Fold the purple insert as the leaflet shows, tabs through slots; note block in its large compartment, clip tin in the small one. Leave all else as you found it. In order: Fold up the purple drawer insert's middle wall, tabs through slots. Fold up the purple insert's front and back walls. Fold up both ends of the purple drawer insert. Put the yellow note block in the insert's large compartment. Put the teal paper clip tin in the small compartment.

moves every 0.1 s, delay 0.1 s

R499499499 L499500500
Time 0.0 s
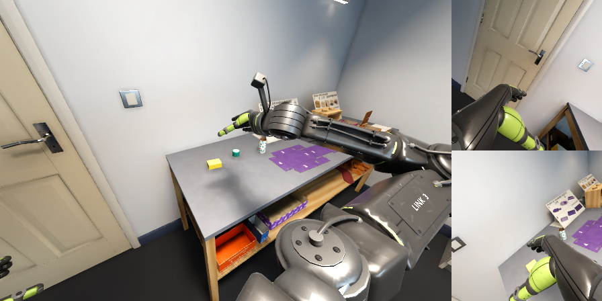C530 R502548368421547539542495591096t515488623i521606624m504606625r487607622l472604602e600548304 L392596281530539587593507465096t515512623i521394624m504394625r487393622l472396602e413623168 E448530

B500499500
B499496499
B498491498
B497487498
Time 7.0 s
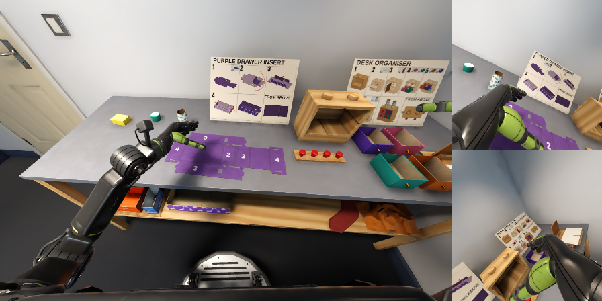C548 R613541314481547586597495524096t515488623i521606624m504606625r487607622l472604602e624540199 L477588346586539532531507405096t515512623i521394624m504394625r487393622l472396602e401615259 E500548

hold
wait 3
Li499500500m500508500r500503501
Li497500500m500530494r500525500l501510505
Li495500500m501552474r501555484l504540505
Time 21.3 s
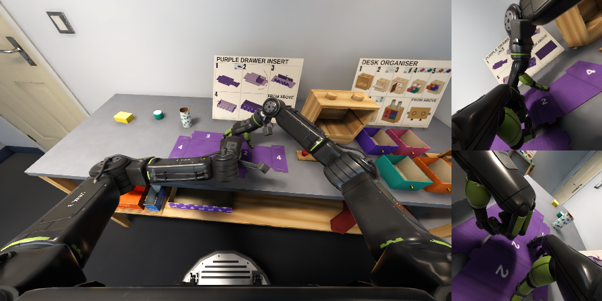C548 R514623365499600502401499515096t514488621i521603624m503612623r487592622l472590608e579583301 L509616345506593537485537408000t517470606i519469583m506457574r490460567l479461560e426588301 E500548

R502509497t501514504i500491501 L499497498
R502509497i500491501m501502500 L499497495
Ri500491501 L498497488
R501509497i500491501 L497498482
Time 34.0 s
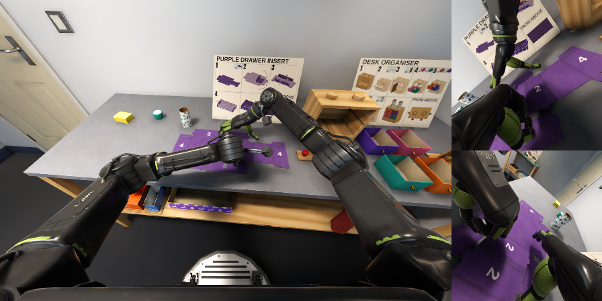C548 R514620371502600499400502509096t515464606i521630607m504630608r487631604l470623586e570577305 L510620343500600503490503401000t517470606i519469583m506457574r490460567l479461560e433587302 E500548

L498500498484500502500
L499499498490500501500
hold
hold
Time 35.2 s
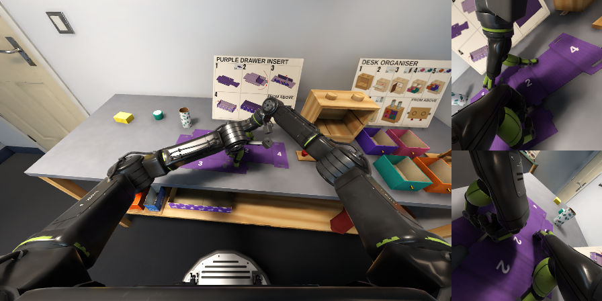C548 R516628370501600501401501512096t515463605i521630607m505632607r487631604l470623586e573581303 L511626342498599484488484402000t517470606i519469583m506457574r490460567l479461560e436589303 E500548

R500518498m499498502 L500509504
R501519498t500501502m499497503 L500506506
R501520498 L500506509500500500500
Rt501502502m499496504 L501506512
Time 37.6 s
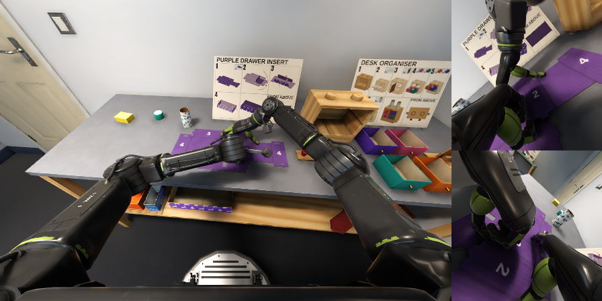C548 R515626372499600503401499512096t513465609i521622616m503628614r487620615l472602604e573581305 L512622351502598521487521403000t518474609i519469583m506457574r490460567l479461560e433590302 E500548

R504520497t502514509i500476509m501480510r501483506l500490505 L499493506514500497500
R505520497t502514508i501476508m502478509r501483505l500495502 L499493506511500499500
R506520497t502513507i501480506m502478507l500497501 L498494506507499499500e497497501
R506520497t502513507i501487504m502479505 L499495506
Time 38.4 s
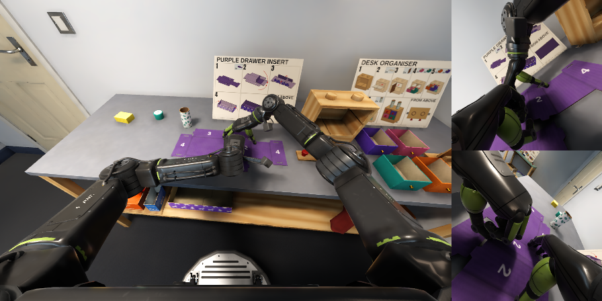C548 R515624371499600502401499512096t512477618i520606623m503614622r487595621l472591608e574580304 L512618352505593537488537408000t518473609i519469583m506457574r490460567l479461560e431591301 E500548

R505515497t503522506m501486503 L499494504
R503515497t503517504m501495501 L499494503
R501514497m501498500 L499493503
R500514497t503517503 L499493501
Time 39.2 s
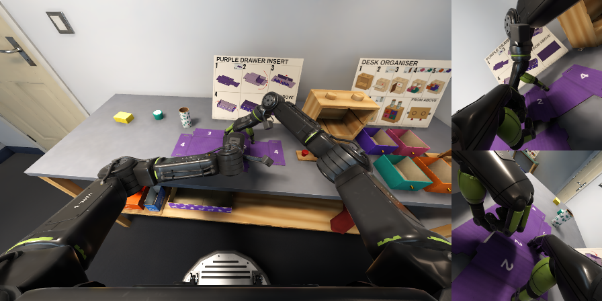C548 R517623371503600501401503512095t512495624i521602624m504608622r487605622l471602603e574579304 L511614348505593537489538408000t517470607i519469583m506457574r490460567l479461560e429590301 E500548

Rt505545497i500482504m500490503r500495501l501500501 L499500495
Rt505533495i500486503m500494503l501496503
Rt506538490i500475499m500478500l501489505
Rt505528493i500476497m500481499l500479506
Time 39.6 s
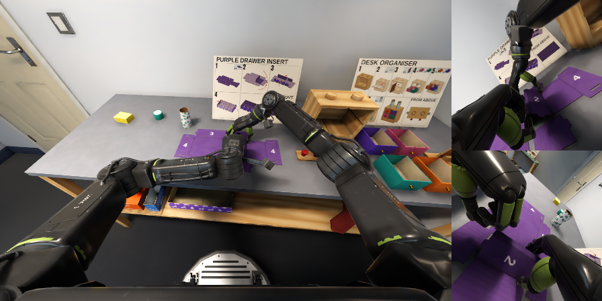C548 R516622371502600501401502512053t513524624i521591627m504594626r487601623l472598606e573579305 L511614346505593537489537408000t517470606i519469583m506457574r490460567l479461560e429590301 E500548

Rt503513496i500483497m500488499r500501499
Rt501499501l500491501
Rt500494502i500492500m500498501 L501499500
Rt500492502i500494500m500499501
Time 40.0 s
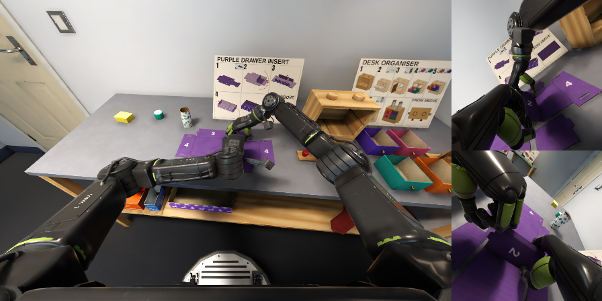C548 R515622370499600501401499512033t515537621i520585625m504585624r487602622l472581609e574580304 L511614346505593537489537408000t517470606i519469583m506457574r490460567l479461560e430590301 E500548

Rt500490503i500495501
Rt500489503i501495500m500500501
Rt500489503i501496500
Rt500488503
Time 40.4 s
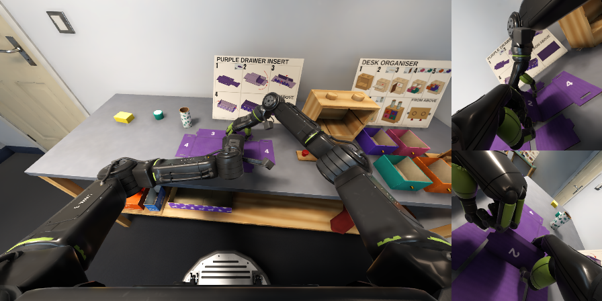C548 R515622371499600501401499512036t515535621i521585625m504586624r487602622l472581609e574580304 L511614346505593537489537408000t517470606i519469583m506457574r490460567l479461560e430590301 E500548

R506510497t500492502i500494500m500499500r500499500 L500501491t500503500i501478521
R506503497499499498500t500498501i500491500m500497500 L498502474t499509500i499463524e498504497
R506498497499499499500t501504500i500488500m500495501r500498500 L492503468
R504495498500499500500t501505499i500490500r500498500 L486504477i496479505
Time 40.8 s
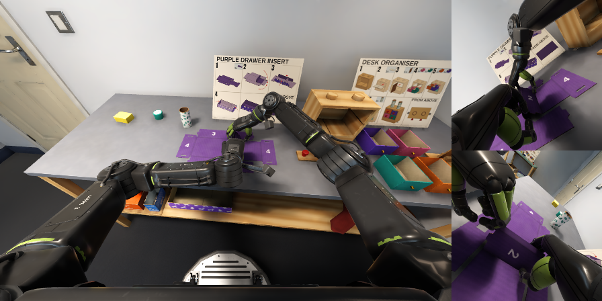C548 R516622370500600500401500511034t515533622i521581625m504583625r487600622l472581609e574580303 L510615338505593537489537408016t517477606i519436606m506457574r490460567l479461560e428592299 E500548

R500494499500499500500t501509498i500492499m500495500r500498500l500497500 L481505486
R499496499t501509497i500493499r500498500l500496500 L480505488
R499498499500499500500i500493499m500497500r500498500l500496500 L480505489
Rt500506499i500493500m500497500r500498500l500497500 L480506489
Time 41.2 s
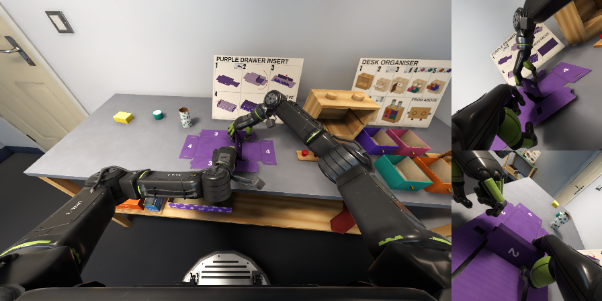C548 R517621370500600500400500510023t516539621i521576625m504578625r487598622l472577609e575579303 L501617332505593537489538408022t516479606i517428607m506457574r490460567l479461560e420594295 E500548

R500499499500499500500i500493499r500498500 L485504491e484499494
Rt500505499i500493499m500498500r500498500l500498500 L493502495
R500500499500499500500t500507498i500494499m500497500r500498500l500497500
R500502499t500506498m500498500r500498500
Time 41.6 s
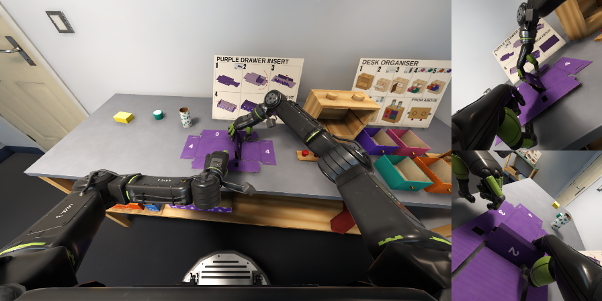C548 R517621370500600500400500508017t516541621i521572625m504575625r487595622l472574609e574579304 L497619330505593537489538408022t516479606i517428607m506457574r490460567l479461560e415594293 E500548

R499504499r500498500
R500505499t500505498i500495499m500499500r500498500l500498500
R500505498r500498500
R500507498500500499500r500497500
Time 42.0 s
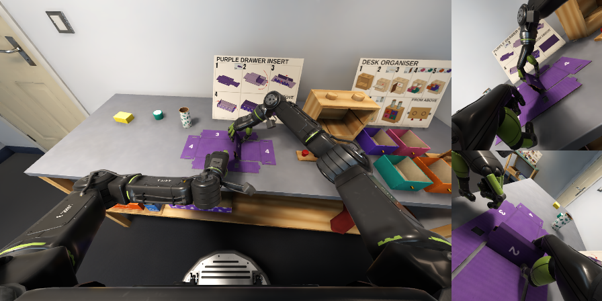C548 R516622370499600500400499508016t516542621i521571625m504573624r488593622l472572609e574579304 L497619330505593537489537408022t516479606i517428607m506457574r490460567l479461560e416594293 E500548

R500509499 L500499500
R501510499t500506498r500497500
R502510499500500502500t499506499
R503510499500500507500t499506498r500498500
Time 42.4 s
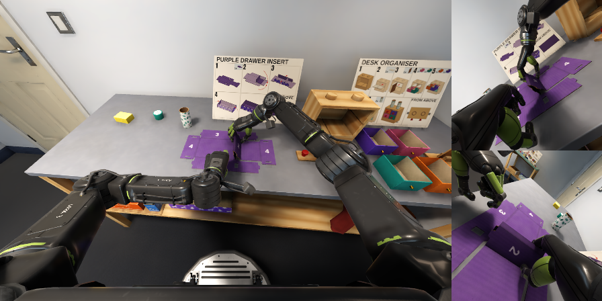C548 R516622370498600501400498508016t516541621i521571624m504573624r488590622l472571609e574580304 L497619331505593537489537408022t516479606i517428607m506457574r490460567l479461560e416594294 E500548

R504510499501500511500t501506498i500493499m500498500r500498500
R504510499501500512500
R504510499501500512500m500499500r500498500
R503510499501501513500
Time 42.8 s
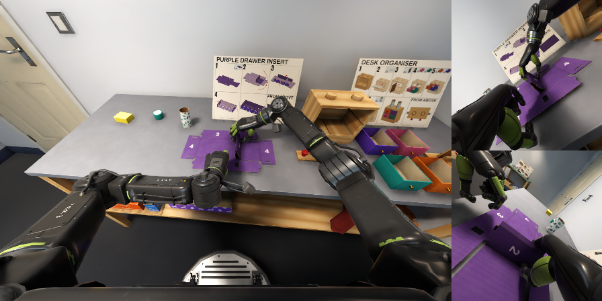C548 R517623370480598502402480507014t517542620i521570624m504572624r488588622l472571609e577585301 L497619331505593537489537408022t516479606i517428607m506457574r490460567l479461560e415594294 E500548

R502509499500501510500r500498500
hold
Rt500504499r500498500
hold
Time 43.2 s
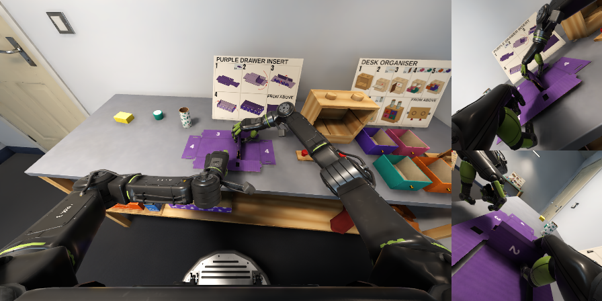C548 R517623370471596503405470508013t517542620i521570624m504572624r488585622l472571609e578587300 L497619331505593537489537408022t516479606i517428607m506457574r490460567l479461560e415594294 E500548

Rr500498500
R497505499500500497500t501512495i499490498m500498499r500496500 L499499499
R496500498499500492500t501518492i499486497m500496499r500496500 L498499497500501500500
R492498495498501489500t502518492r500495500e501489505 L498500495
R488498492498502487500t502518492i500489498m500496500r500495500l501499500 L498500494500502500500
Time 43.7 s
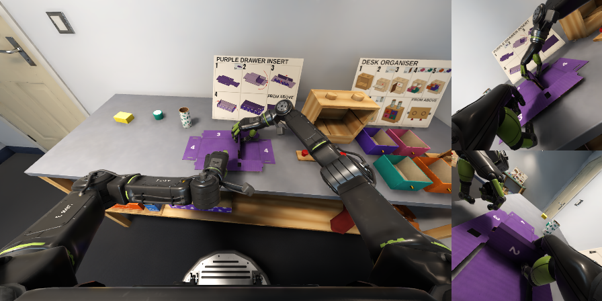C548 R516622369480598502403480509002t516549618i521563623m504568623r488580622l472571609e578585300 L497619329505593537488537408022t516479606i517428607m506457574r490460567l479461560e415594293 E500548

R486499489498503487500i500490497m500496499r500496500l501497500 L499499494
R484500487499503487500i499488496m500496499r500496499l500497500 L499499494500502500500
R485501488499504489500t502514493i499487496m500496499r500496499l500497500 L499499494
R488501490499504493500t503515492r500496500 L498499495500501500500
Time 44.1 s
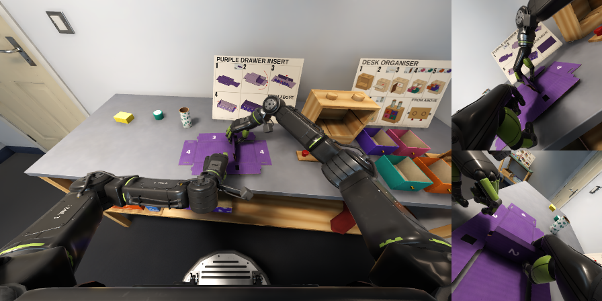C548 R511621365497600501401497515000t515549619i521563623m504566623r488575621l472568609e577582302 L497619327506593537485537408022t516479606i517428607m506457574r490460567l479461560e414594292 E500548

R492501492r500497500 L499499496500501500500
Rt504517491m500496499r500497500l500499500
R499504498r500497500
R500507498
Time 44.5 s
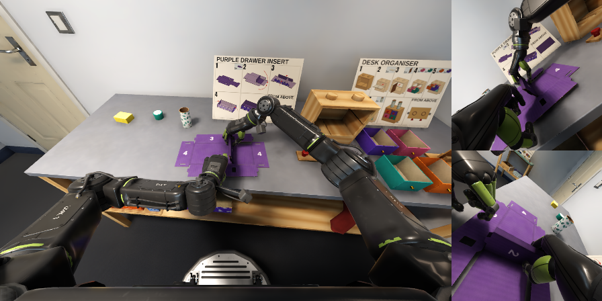C548 R509621364499600500401499516000t516549619i521562623m504566623r488571621l472567609e577582302 L496619326506593537484537409022t516479606i517428607m506457574r490460567l479461560e413594292 E500548

R500510498m500495499r500497500l500499500
R500514498
R501515499500500501500r500497500
R502514499500500507500
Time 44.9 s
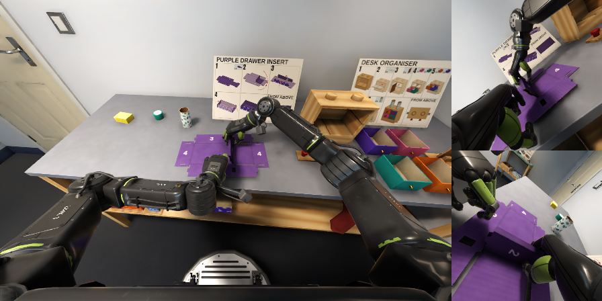C548 R508622364497600501401497516000t515550619i521562623m504566624r488567621l472566609e577583302 L496619327506593537484538409022t516479606i517428607m506457574r490460567l479461560e413594293 E500548

R503514499501501511500t503517491i500488497r500497500
R502513499502501512500
R502511499502500511500r500497500
R501511499502500510500
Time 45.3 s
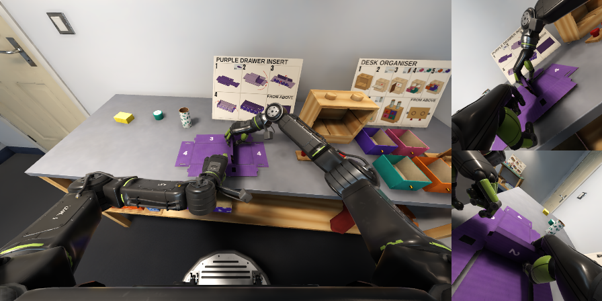C548 R509623364478598504404478516000t516550619i522563624m504567624r488564621l472566609e581589297 L496619327506593537484537409022t516479606i517428607m506457574r490460567l479461560e413594293 E500548

R500510499501500508500r500497499
hold
R498508498500500500500
R498508498 L499500500
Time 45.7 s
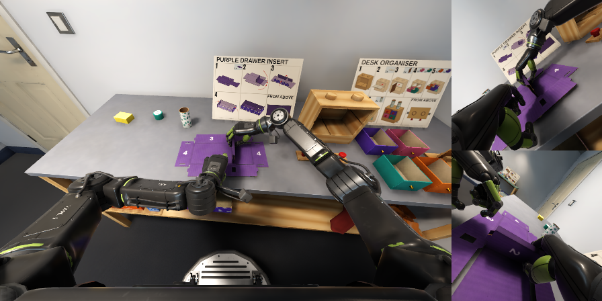C548 R509623364470595505406470516000t516551618i522563624m504567624r488563620l472566609e582592295 L496619327506593537484537409022t516479606i517428607m506457574r490460567l479461560e413594292 E500548

hold
R498506498t502513494i499488496m500495498r500499500 L500500500
R498501498500501499500t502511495i499489496m500496498 L501499500
R498499499500503499500t502510496i499490497 L502499501500499500500
R499499499500506499500t502509496m501496499 L503499501
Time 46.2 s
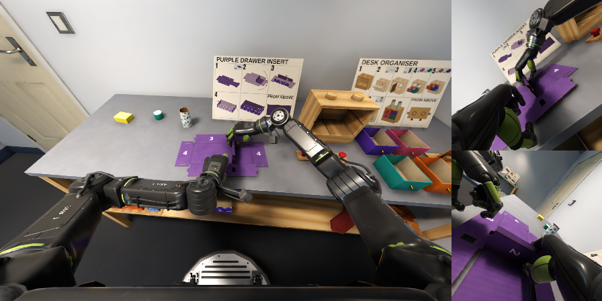C548 R509623363471595505406470517000t516550619i521563624m504567624r487563621l472566609e583592295 L497619327506593537485537408022t516479606i517428607m506457574r490460567l479461560e414594292 E500548

R500500499500507499500i499491497 L504499500
R500500499500507500500l500499500 L504499500500499500500
R500504499500505500500t502509496 L503499500
R501510500500503500500 L503499500500499500500
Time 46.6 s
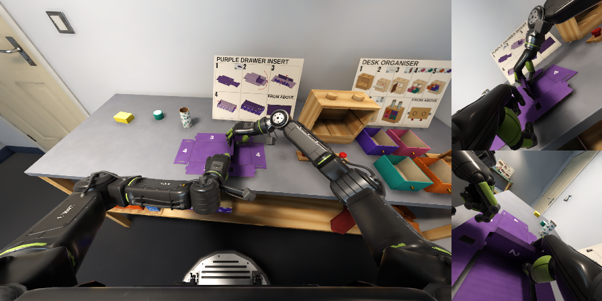C548 R509623364471596508408470526000t516550619i521564624m505568624r487563621l472565609e585593293 L499619327506593537486537408022t516479606i517428607m506457574r490460567l479461560e416595293 E500548

R501515500 L502499500
R501519500e499504498
R501521500 L500500501
R501519500t502507497
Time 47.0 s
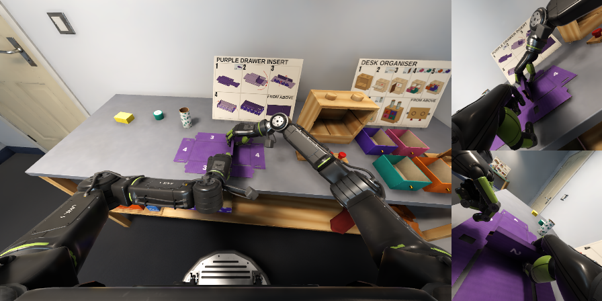C548 R508624365470595509409468527000t515551619i521564624m505568624r487562621l472565609e585594293 L499619328505593537487537408022t516479606i517428607m506457574r490460567l479461560e417595294 E500548

R501516500
R501510500
R501507500
hold
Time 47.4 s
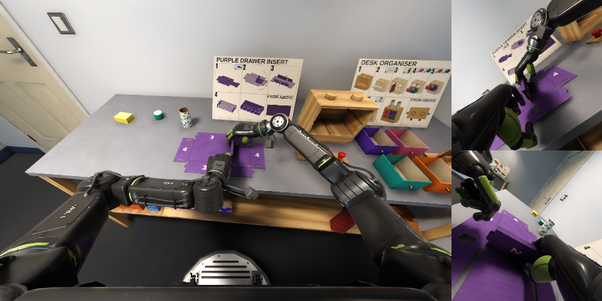C548 R508624364470595509409469527000t515551619i521565624m505568624r487562621l472565609e586593293 L499619328505593537487537408022t516479606i517428607m506457574r490460567l479461560e417595294 E500548

Rm499496499
Ri500491498
hold
R501505500497500499500t502510495i499488497m500494498r500499500 L499501501500499500500
R501501501493500499500t502511495 L497504502500497500500
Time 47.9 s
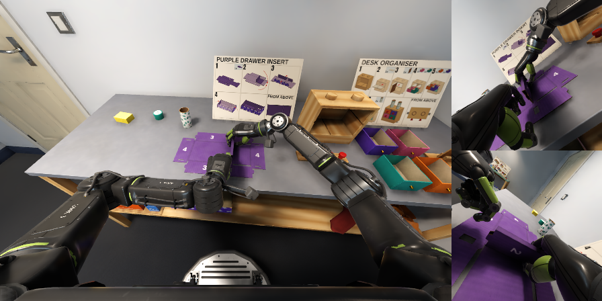C548 R509624364470595508409469527000t515551619i521565624m504569625r488562621l472565609e585593293 L499619328505593537487537408022t516479606i517428607m506457574r490460567l479461560e417595294 E500548

R501498502490500500500r500498500 L496506504500496500500
R501496502489500501500t503512494 L497506506
R500496501491500501500t503513493 L498504509
Rt503514493 L498502511e496495502
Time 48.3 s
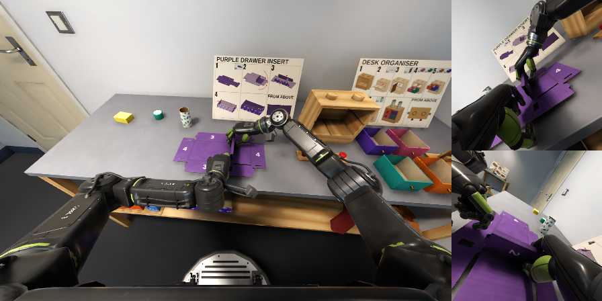C548 R509623364470595497409472531001t515550620i521564625m504568624r487561621l472565609e583591295 L498621329504593537490537408022t516479606i517428607m506457574r490460567l479461560e417596293 E500548

L499500513
R500500499499500500500 L501499515
R500500499502500500500 L501497514
R500501497506500500500 L501495509
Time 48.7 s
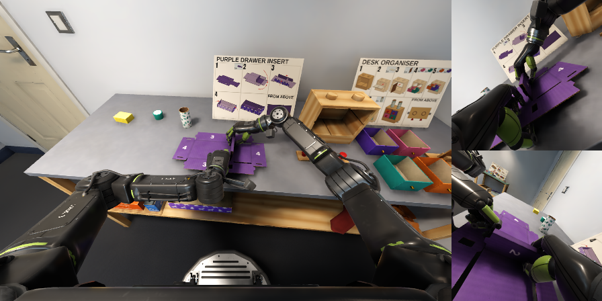C548 R509623364469595493409473532000t515550620i521564625m504568624r487561621l472565609e582590296 L498622336504593537490537408022t516479606i517428607m506457574r490460567l479461560e417594294 E500548

R500502496509501499500 L501493507
R500503496511501499500 L501494507
R500505497509500499500 L501495508498499500500
R500508497 L501494509494498500500
